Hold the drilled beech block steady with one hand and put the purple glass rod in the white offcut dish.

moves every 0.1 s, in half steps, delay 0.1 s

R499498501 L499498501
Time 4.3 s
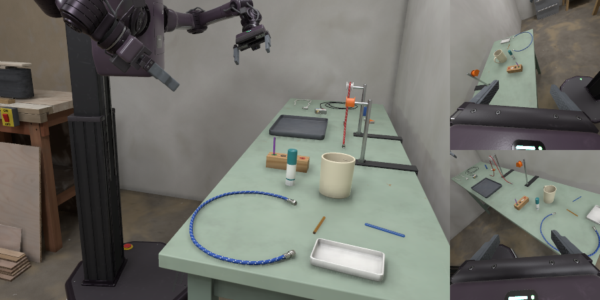C518 R466528467566564539544509411110e441429487 L522523600498559419413539530110e464493705

B500496496
B501485484
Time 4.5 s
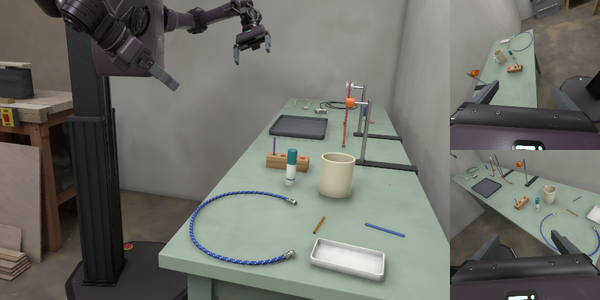C518 R466528467566564539544509411110e441429487 L522523600498559419413539530110e464493705

B502472469
B503460456
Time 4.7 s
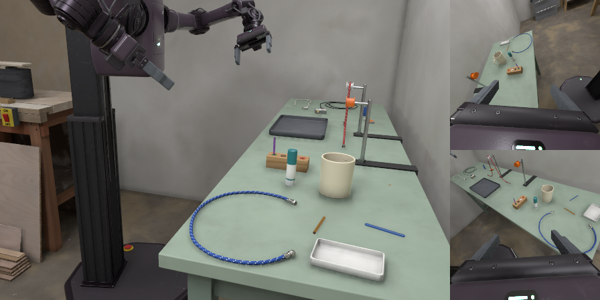C518 R461527461568565535539509408110e437429479 L523523591494558419414539534110e470493696

B503452448
L495498490 B503448444
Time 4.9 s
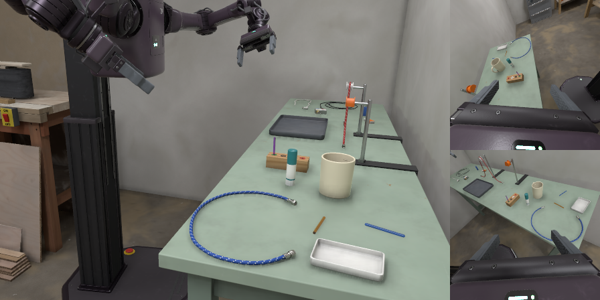C518 R454528449569565532534509406110e433430473 L524523575489558419416539539110e475493689

B503450446
B503457453
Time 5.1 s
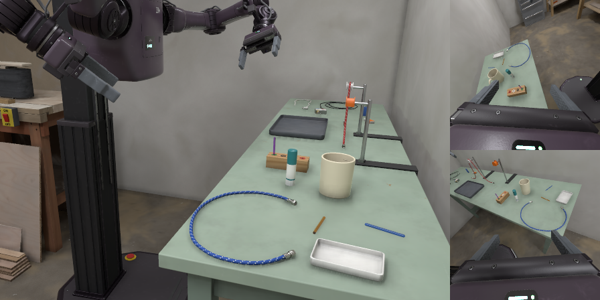C518 R443528432572564526526510404110e424430460 L523523552482559421420538547110e484493672

B502468464
L501500513 B501480477
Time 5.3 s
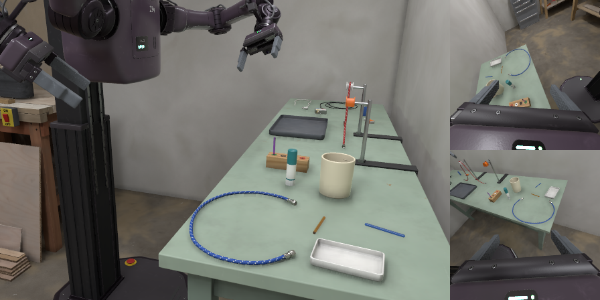C518 R431528420574564520518510402110e413429447 L520522533476559423424539553110e493493651

hold
hold
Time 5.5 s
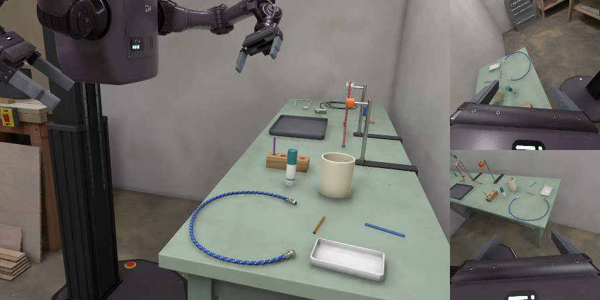C518 R428528418574564519516510402110e411429445 L519522529475559423425539554110e494493648

R501498507
hold
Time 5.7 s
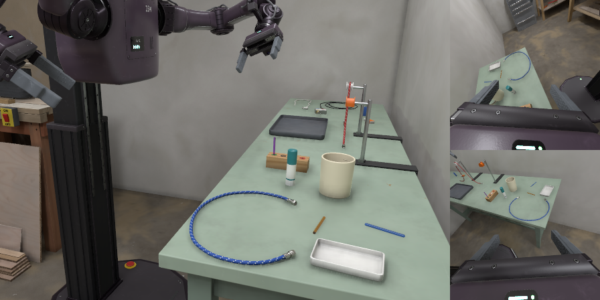C518 R429528420574564519517509402110e411429445 L520523531475559423425539553110e493493648

hold
hold
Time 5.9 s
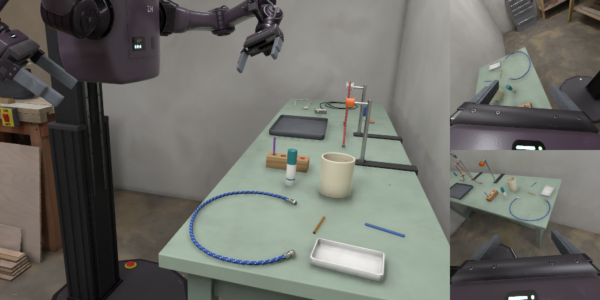C518 R429528420574564519517509402110e410429445 L520523531475559423425539553110e494493648

hold
hold
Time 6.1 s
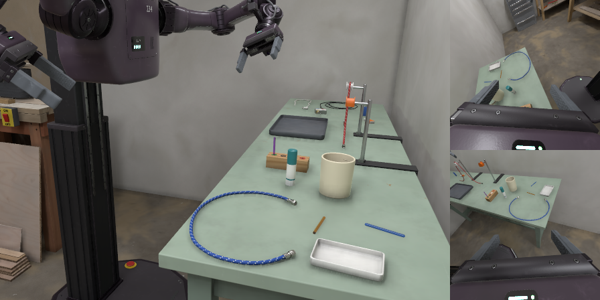C518 R429528419574564519517510402110e410429445 L520523530475559423425539554110e494493648

hold
R512504491494502503500e505494512 L502504501502496504500
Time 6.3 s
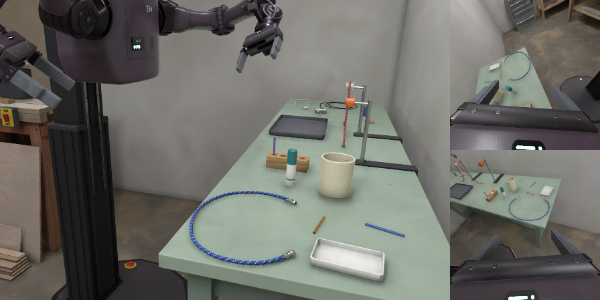C518 R429528419574564519517510402110e410429445 L520523530475559423425539554110e494493648

R527512476487506506500e518490517 L506510497504492509500
R542520462481510510500e540492518 L510518494505490515500
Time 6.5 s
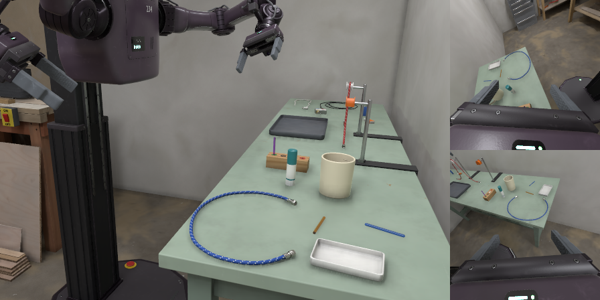C518 R431529417573566516515507401110e411429446 L520523530476559423423536552110e494493647

R553526452476512514500e555494520 L514522492509488517500
R559528449473514515500 L516524488511484520500
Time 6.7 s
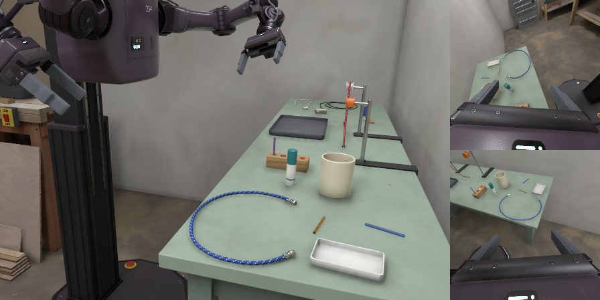C518 R436532412571570508511500401110e414428447 L522526529475559424419530550110e495494646

R560528447469516514500 L517524487511482520500
R559528449467516513500e579510527 L517524487511482520500
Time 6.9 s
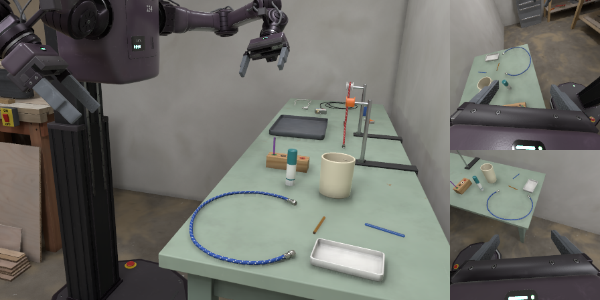C518 R443535406567574497506490401110e421428450 L524528528475561425414521546110e498494644

R557526452466516511500 L517522487511482520500
R555524453466516508500 L517522487514482520500
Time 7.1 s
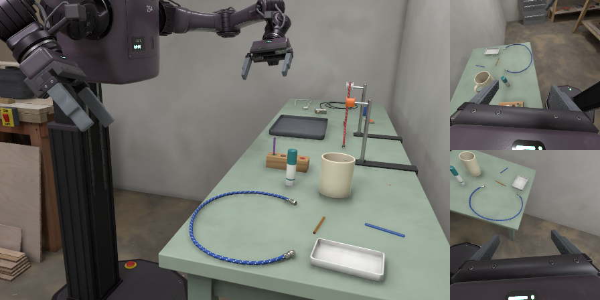C518 R450538401563576484501478403110e429429452 L526531526475562426409512541110e500495642

R552520454466516508500 L518522485514482520500
R550518457466516508500 L518522485515482518500
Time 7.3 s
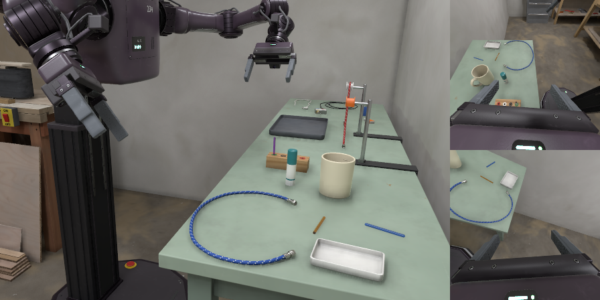C518 R456541395559575470497466406110e436430455 L528534524475564428406503535110e502495639

R549518459464514507500 L517522487515482518500
R545516461463512504500e560528527 L517522487515482518500
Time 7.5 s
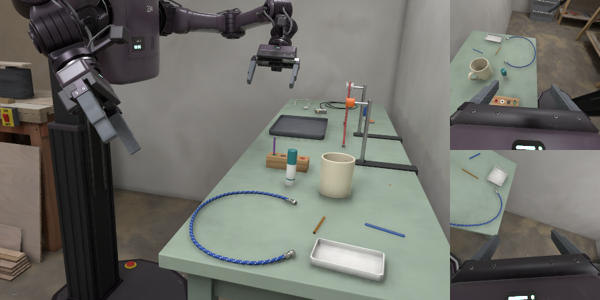C518 R462543391555572458493454412110e443432458 L530536522475567430404494528110e504496635

R541514464463512504500e558532528 L517522487515482518500
R539512464461510503500e558536528 L517520487516482516500
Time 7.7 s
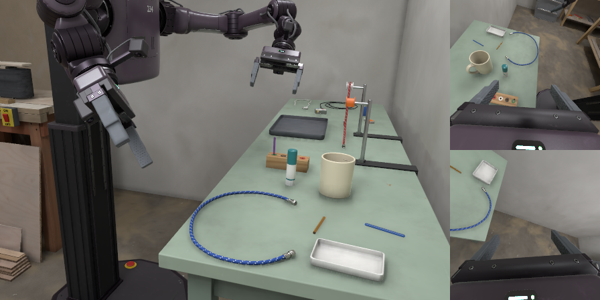C518 R468546385550565443490439421110e452437463 L533540520475569433403484519110e507496630

R537510468462508502500 L517520487516480516500
R533508470462504502500 L517522487517480514500
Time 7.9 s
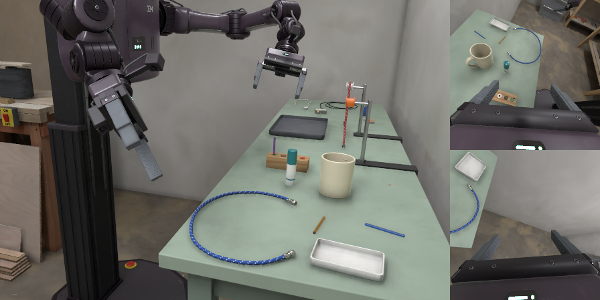C518 R471547382548559435489431429110e455439464 L535541519475571435403479513110e508496628

R532506472462502502500e547548511 L517522487517482514500
R527504476463502500500e543552501 L516520488515482513500
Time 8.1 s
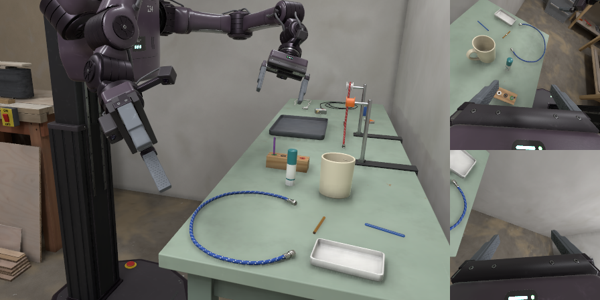C518 R475548379547549427488421439110e460443466 L537544518476574437404472504110e510496625

R523502481466500499500e553574512 L515520490516482512500
R519500483465498501500e574614540 L514522492516482512500
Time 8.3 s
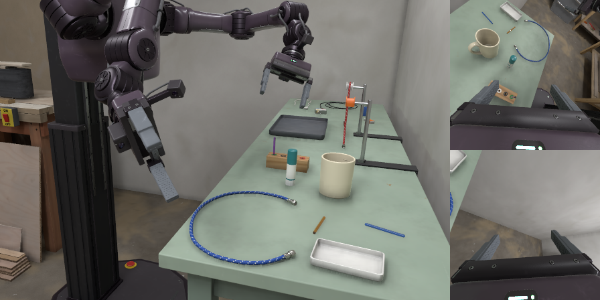C518 R478548376547539421488414450110e465449466 L539546516476577440406467496110e512496621

R521502487463494500500e576644548 L517522491518480513500
R521500491463490500500e551642527 L518522492519480511500
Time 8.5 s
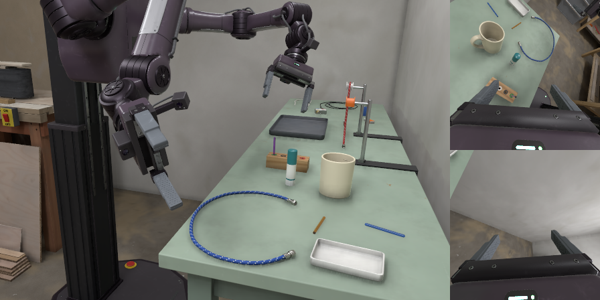C518 R480549375548529417490408462110e473460471 L541549515476579444408463487110e513496617

R517498494463488500500e528628504 L517522491520480509500
R512496495463486500500e512612484 L514522492520480509500e509480452
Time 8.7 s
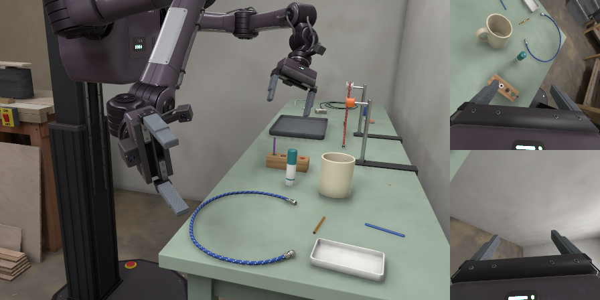C518 R483549374552518416492404474110e479475474 L543552514477582448411460477110e515495612

R508496498465484501460e501612482 L514522492520480509467e509472452
R504496500466480504460e495618493 L516522493518478508500e509470452
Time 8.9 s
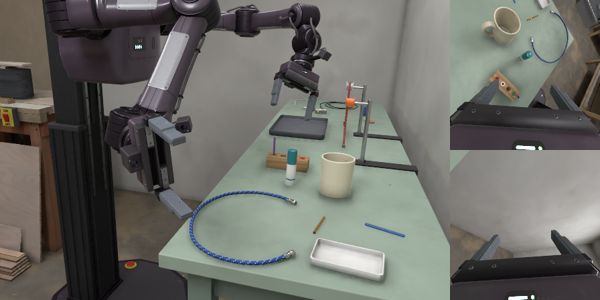C518 R485549373556508418493401486110e481487473 L545554513477585453415459467110e516493608

R504494505469478505460e486620501 L515524495518478508500e505478450
R503492506470476508500e474634525 L515524497519480506500e504486445
